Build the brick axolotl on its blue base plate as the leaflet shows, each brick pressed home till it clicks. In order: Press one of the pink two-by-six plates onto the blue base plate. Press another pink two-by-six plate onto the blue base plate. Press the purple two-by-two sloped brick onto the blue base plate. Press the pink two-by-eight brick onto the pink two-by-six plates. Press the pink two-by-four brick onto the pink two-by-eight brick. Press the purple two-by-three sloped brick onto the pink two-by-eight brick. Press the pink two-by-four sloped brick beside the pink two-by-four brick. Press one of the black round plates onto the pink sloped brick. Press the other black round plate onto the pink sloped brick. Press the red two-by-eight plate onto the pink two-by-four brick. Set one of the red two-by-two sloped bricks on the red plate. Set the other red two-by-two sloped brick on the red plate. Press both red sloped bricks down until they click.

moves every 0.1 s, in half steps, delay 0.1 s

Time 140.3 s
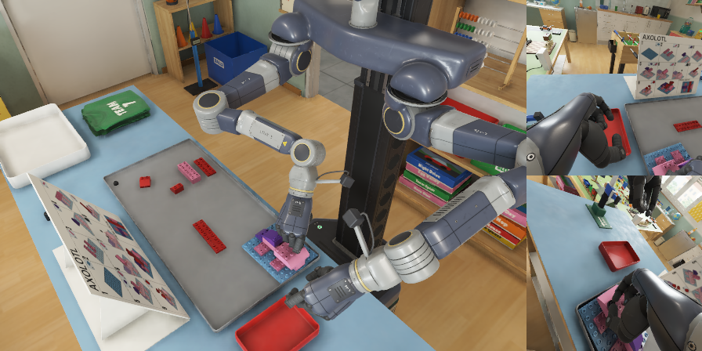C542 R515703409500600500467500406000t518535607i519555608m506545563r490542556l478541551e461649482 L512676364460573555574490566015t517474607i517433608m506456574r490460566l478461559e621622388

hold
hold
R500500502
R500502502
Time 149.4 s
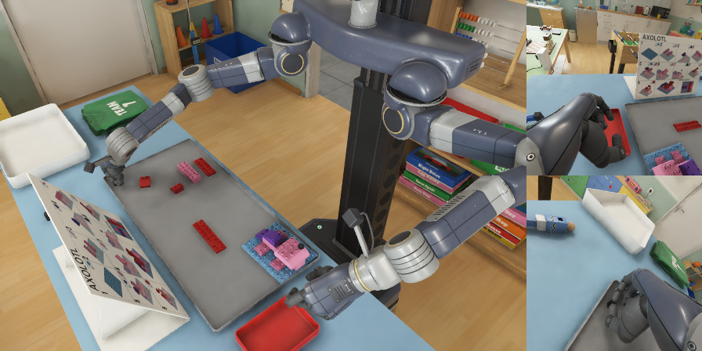C542 R373717488500600500425500566000t518535606i519554608m507543569r490540561l479539555e442654531 L512676364460573555574490566015t517474607i517433608m506456574r490460566l478461559e621622388

R502486500500498500500m500501498l500501499
R515474492500494500500
R536464480500486500500e496482521
R555464468500478500500e497482526
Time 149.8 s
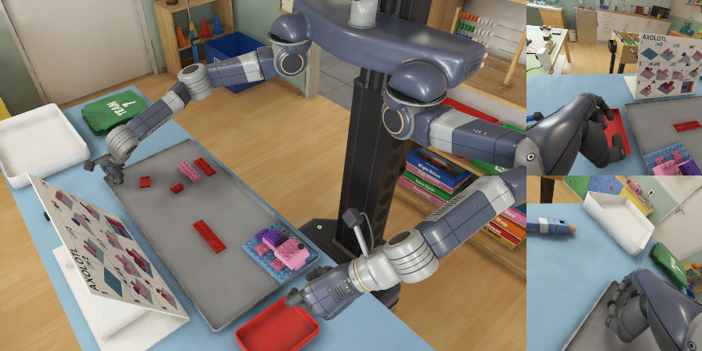C542 R375713486500600500422500563000t518535607i519555608m507544566r490541559l479540554e442651534 L512676364460573555574490566015t517474607i517433608m506456574r490460566l478461559e621622388

R572468456500470498500r500501499e498490522
R583474449500466498500i501496498m500500499l500501499e500496518
R585478447500464500500t500505497i501495497m500500498r499501498e501498514
R585482447500464500500t500506497i501494497l500501498e500498504
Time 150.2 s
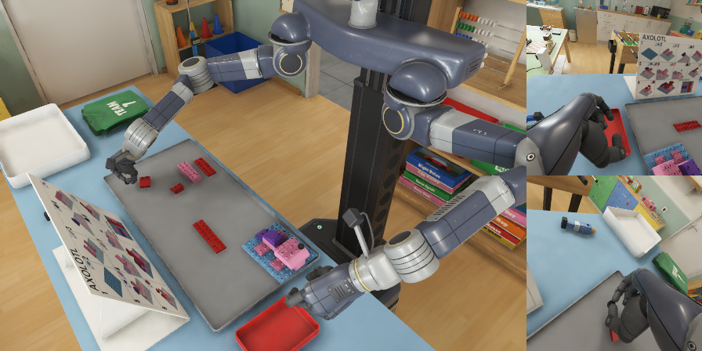C542 R389707477500600500412500547000t518535607i519555608m507544566r490542558l478540553e442650538 L512676364460573555574490566015t517474607i517433608m506456574r490460566l478461559e621622388

R585484447500464498500t500507497m500501498r499501498e500498496
R585486447500464498500t500508496i501493496e499498490
R585486447500466498500t500506497i501494497r500501499e498498482
R585488447500466498500t501504498i501496498e497498476
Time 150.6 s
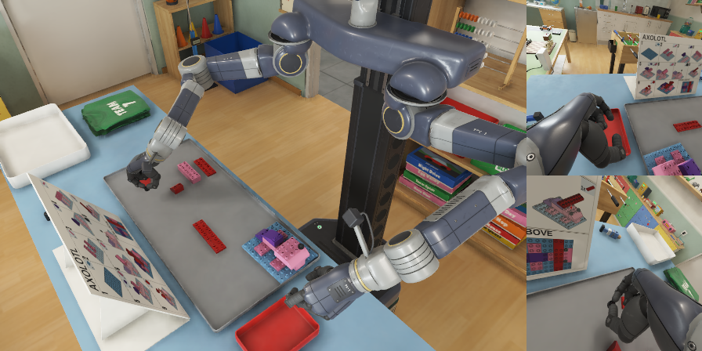C542 R407703465500600500402500520000t517535607i519555608m507545564r489543557l478541552e442649538 L512676364460573555574490566015t517474607i517433608m506456574r490460566l478461559e621622388

R585490447500464500500t501503498i501497498m500499501r500500501e497496474
R583490447500464500500l501500501e497496474
R585490447500464498500t500503498m500499502r500499502e499498468
R585492447500464498500e500498462
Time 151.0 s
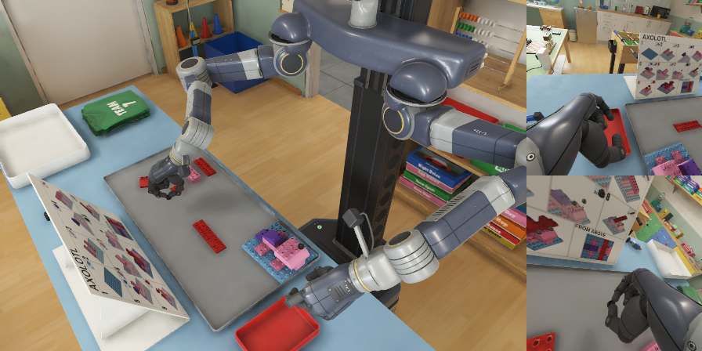C542 R426701453499600501400499493000t518535607i519554608m507544564r490543557l478541552e441648533 L512676364460573555574490566015t517474607i517433608m506456574r490460566l478461559e621622388

R585494447498464500500e502498458
R585494447498466500500e503498453
R585494447500466498500e505498451
R583494449500464498500e509498449
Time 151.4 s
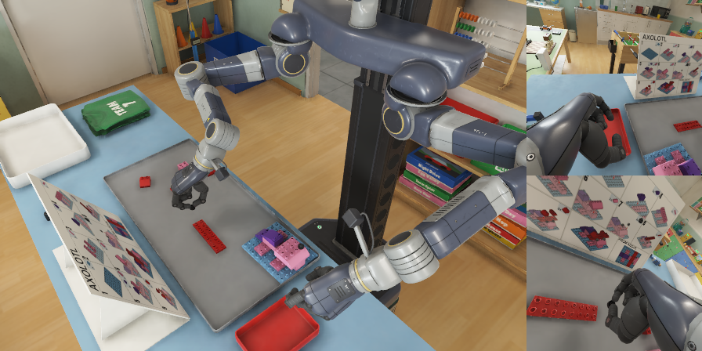C542 R447699439500600500407500464000t518535606i519554608m507544565r490542558l479541552e442648520 L512676364460573555574490566015t517474607i517433608m506456574r490460566l478461559e621622388

R583494449500464500500e510498447
R585494447500464500500e512498444
R585496447498464498500e516498444
R585496449498464498500e518498446
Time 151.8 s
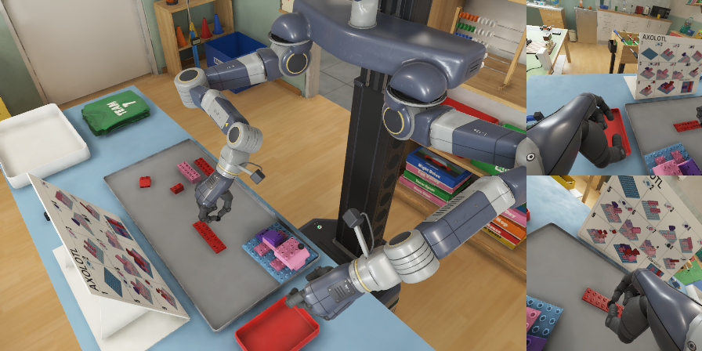C542 R464698429500600501418500442000t518535606i519554608m507544565r490542558l479541552e444647511 L512676364460573555574490566015t517474607i517433608m506456574r490460566l478461559e621622388

R583496449500466500500e522498443
R583498447500466500500e526496441
R585500449498464500500
R581498451498464500500i500496498l500499501
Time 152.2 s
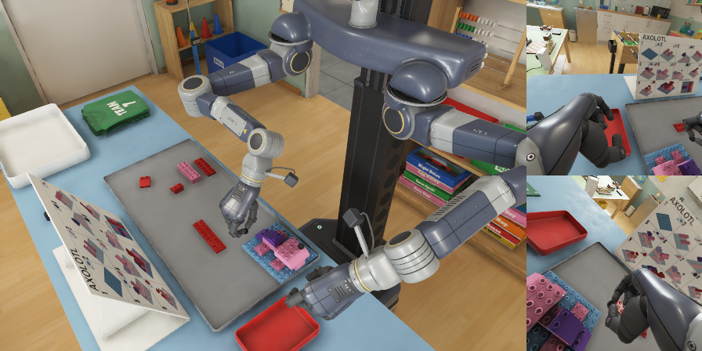C542 R485698415500600501439500420000t518535606i519554608m507544565r490542558l479541552e451646495 L512676364460573555574490566015t517474607i517433608m506456574r490460566l478461559e621622388

R577498452498466498500i500497498e533502450
R570500456500472498500t500504498i500496498e530498457
R557502466500476500500t501505498m500500499r500501499l500501499e524496465
R540504476498482500500i501496498r500501498
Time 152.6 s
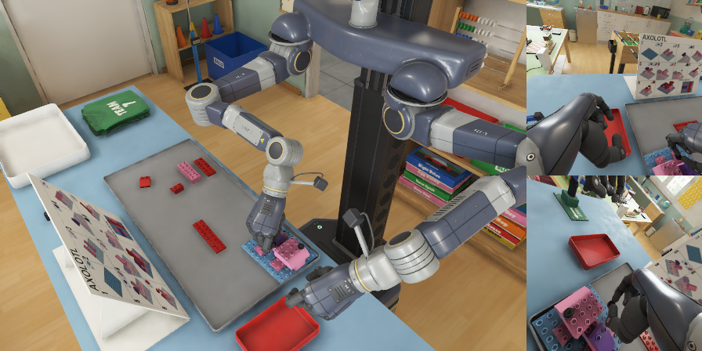C542 R500698405500600501458501409000t518535606i519554608m507544565r490542559l478540553e456646487 L512676364460573555574490566015t517474607i517433608m506456574r490460566l478461559e621622388

R527504487498490498500t500503498r500500499
R513504495498494498500i501497498m500500501l501500500
Rr500500501
R500500502500500500500r500500501l501499501
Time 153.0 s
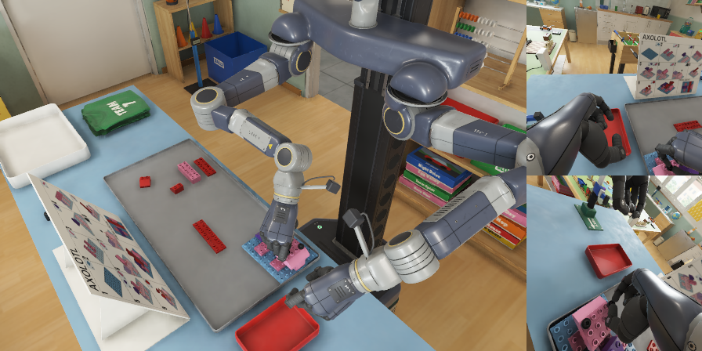C542 R506699401500600500468500405000t518535606i519554608m507544565r490542557l478541552e459647483 L512676364460573555574490566015t517474607i517433608m506456574r490460566l478461559e621622388

hold
hold
hold
hold
R499498506
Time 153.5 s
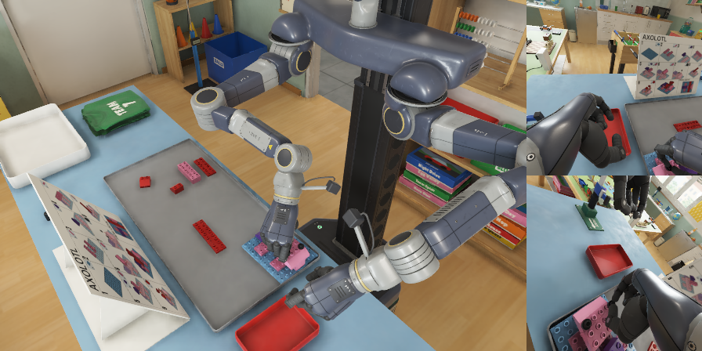C542 R506700401500600500467500405000t518535606i519554608m507544566r490542558l479541553e459647483 L512676364460573555574490566015t517474607i517433608m506456574r490460566l478461559e621622388

hold
hold
R500498502
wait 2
R502502502
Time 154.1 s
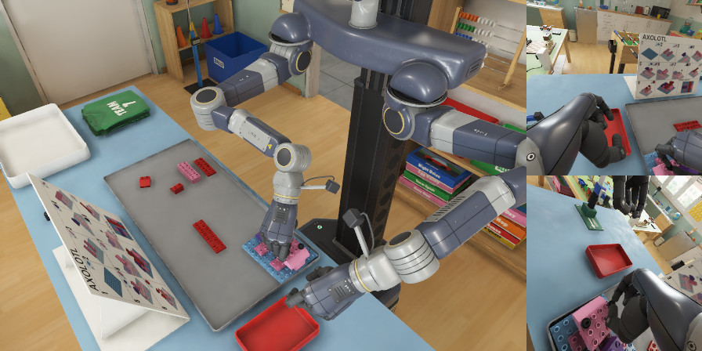C542 R506699401500600500467500406000t518535606i519554608m507544566r490542558l479541553e459647483 L512676364460573555574490566015t517474607i517433608m506456574r490460566l478461559e621622388

R502504502
R502510502
R500514502
R500510502
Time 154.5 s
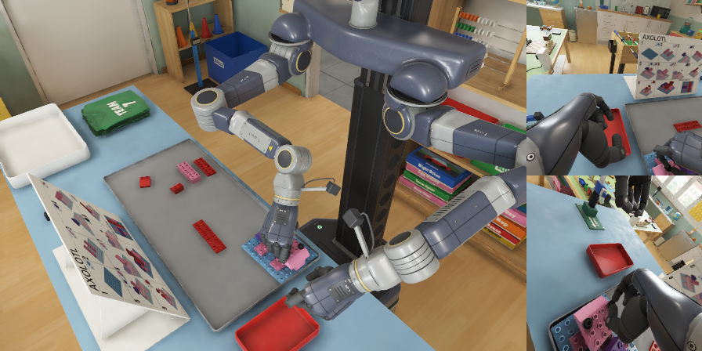C542 R506701401500600500467500405000t518535606i519554608m507544566r490542558l479541553e459648483 L512676364460573555574490566015t517474607i517433608m506456574r490460566l478461559e621622388

R500504502
R500502502
R500502504
hold
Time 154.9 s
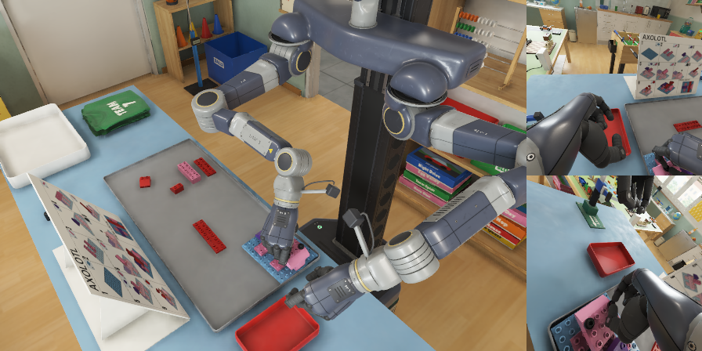C542 R506703401500600500467500406000t518535606i519554608m507544566r490542558l479541553e460649483 L512676364460573555574490566015t517474607i517433608m506456574r490460566l478461559e621622388

R500500502
R500500502
hold
hold
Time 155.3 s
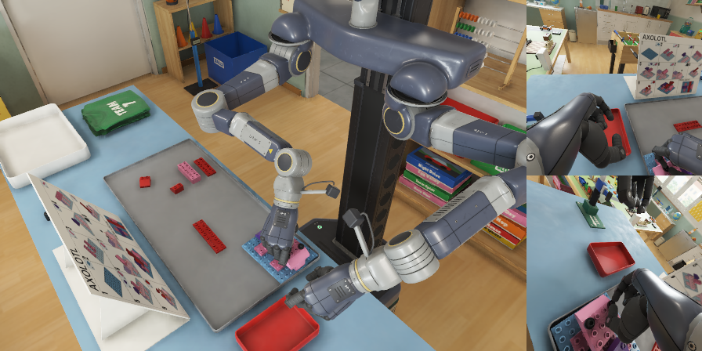C542 R506703401500600500467500406000t518535606i519554608m507544566r490542558l479541553e459649483 L512676364460573555574490566015t517474607i517433608m506456574r490460566l478461559e621622388

R500496504
hold
R498496502
R498500502
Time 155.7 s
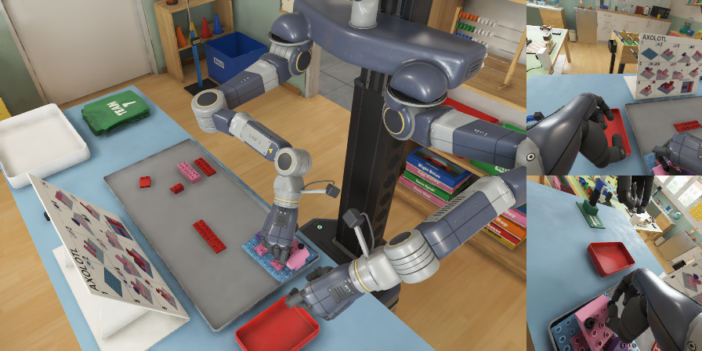C542 R506703401500600500467500405000t518535606i519554608m507544566r490542558l479541553e459649484 L512676364460573555574490566015t517474607i517433608m506456574r490460566l478461559e621622388

hold
Rt501503499i500496498
hold
hold
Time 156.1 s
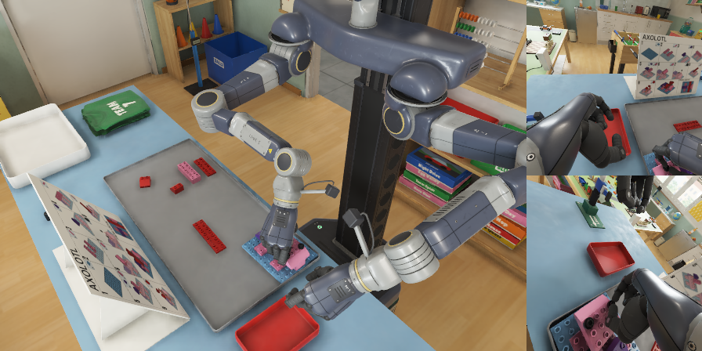C542 R506703401500600500467500406000t518535606i519554608m507544566r490542558l479541553e459649484 L512676364460573555574490566015t517474607i517433608m506456574r490460566l478461559e621622388

R502498502
R502496502
hold
R500500502
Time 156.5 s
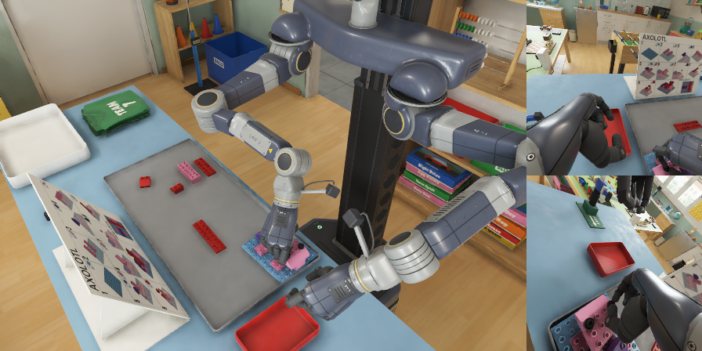C542 R506702401500600500467500406000t518534606i519554608m507544566r490542558l479541553e459649483 L512676364460573555574490566015t517474607i517433608m506456574r490460566l478461559e621622388

hold
R500502504
hold
hold
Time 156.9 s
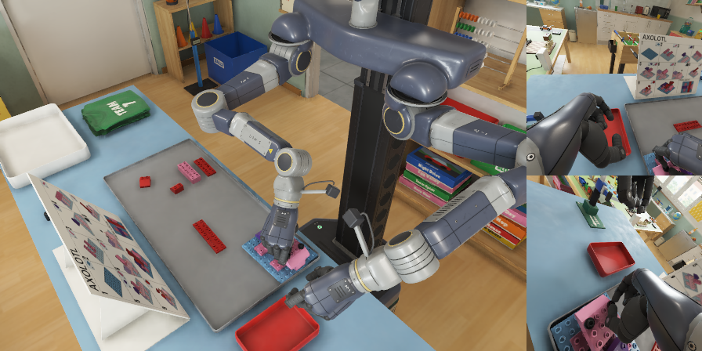C542 R506703401500600500467500406000t518534607i519554608m507544566r490542558l479541553e459649483 L512676364460573555574490566015t517474607i517433608m506456574r490460566l478461559e621622388

hold
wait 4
R500498502
R500496502
hold
